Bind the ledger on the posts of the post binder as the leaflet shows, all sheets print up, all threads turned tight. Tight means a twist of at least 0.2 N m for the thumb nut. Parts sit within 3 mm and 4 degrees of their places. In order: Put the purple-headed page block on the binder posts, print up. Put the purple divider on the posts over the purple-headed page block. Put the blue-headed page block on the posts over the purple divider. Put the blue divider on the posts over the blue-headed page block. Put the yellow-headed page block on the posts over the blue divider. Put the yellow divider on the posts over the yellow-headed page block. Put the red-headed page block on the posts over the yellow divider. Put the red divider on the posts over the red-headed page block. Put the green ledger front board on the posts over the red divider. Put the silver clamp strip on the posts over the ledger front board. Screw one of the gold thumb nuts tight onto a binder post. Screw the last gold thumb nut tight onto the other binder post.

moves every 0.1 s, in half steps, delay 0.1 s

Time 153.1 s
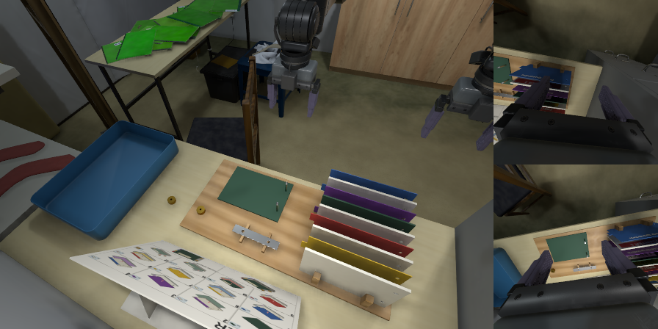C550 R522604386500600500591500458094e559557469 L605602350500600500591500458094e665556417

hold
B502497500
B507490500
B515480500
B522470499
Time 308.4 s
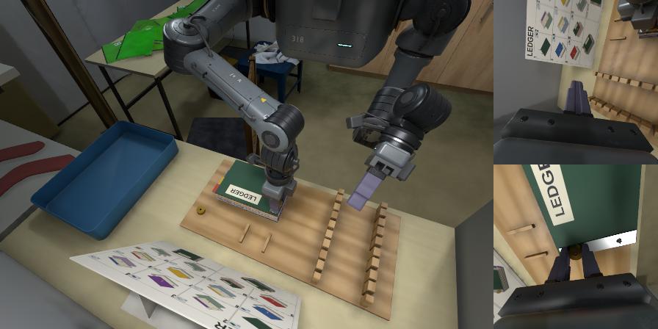C550 R511658346500600500557500582025e461560391 L545609314447565445529574561000e589641399

R497498500500602500500e497502500
R499498502500602500500
R499498502500602500500e494522501
R499498502500602500500
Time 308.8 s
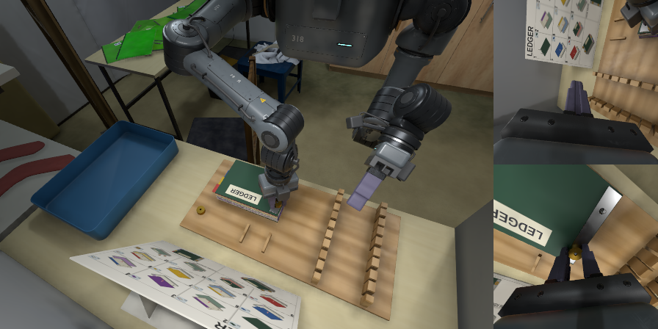C550 R511658346500600500598500518025e460562392 L545609314447565446529574561000e589640399

R499498502500594500500
R499498502500558500500
R500498500500520500500
hold
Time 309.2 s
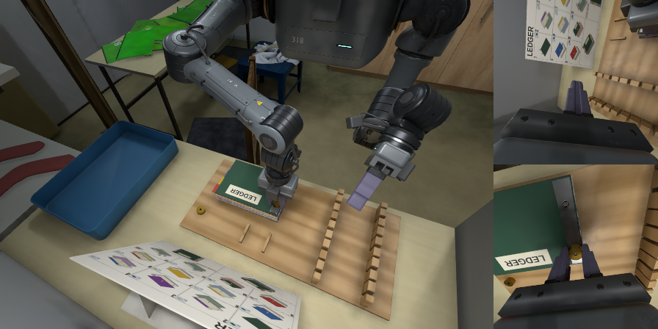C550 R511658346500600500590500456025e459567392 L545609314447565445529574561000e589641398

hold
R499498502500500500510
hold
hold
R500498500500494500500
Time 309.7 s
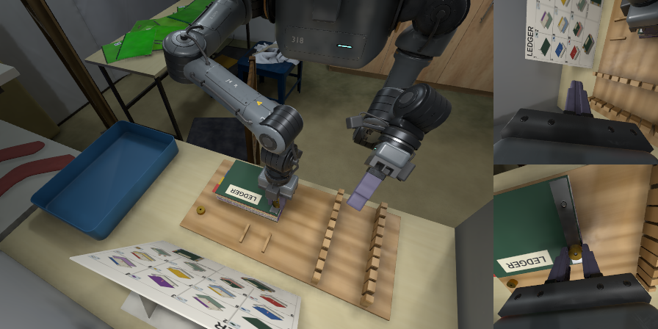C550 R511658346500600500589500455026e459567392 L545609314447565445529574561000e589641398

R500500500500456500500e507482495
R500500500500412500500e512454491 Le498494506
R501500498500394500500e515448491
R500500500500392500500
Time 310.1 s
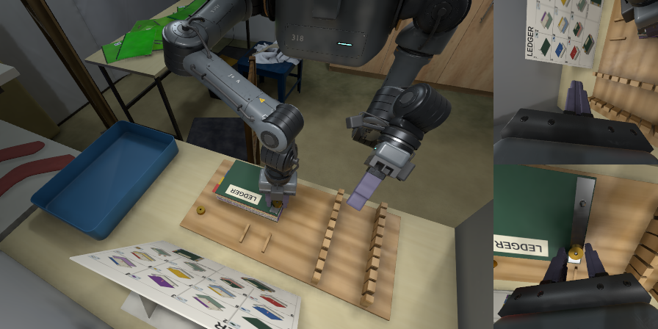C550 R511658346500600500600500498035e460561392 L545610314447565446528574561000e589640400

R500498500500392500500
R500500500500392500500
R502500501500392500500
R500500500500392500500
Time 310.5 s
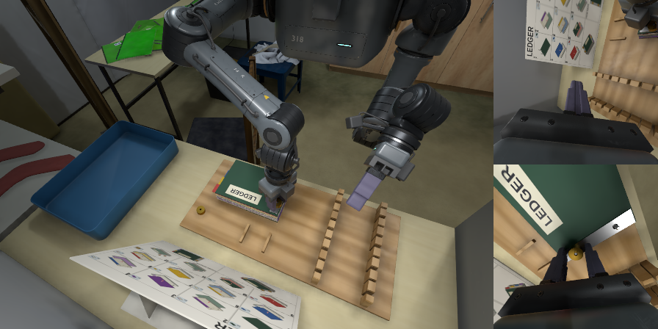C550 R511658346500600500569500572035e463555391 L545609314447565446529574561000e589641399

R500500500500392500500e515466497
R500498500500392500500
R500498500500392500500
R500500500500392500500e522466497
